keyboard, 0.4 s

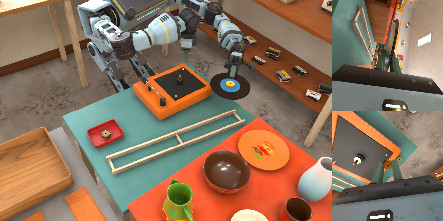R 118 897 1222, 0 100 0, 13 0 99, 23. L 319 898 1079, -27 1 -96, 1 -100 -1, 13. Camera 1030, 2 72 69, 100 -3 0

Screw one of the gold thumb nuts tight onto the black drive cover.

R> a5 f9 q11 x23 L> x13
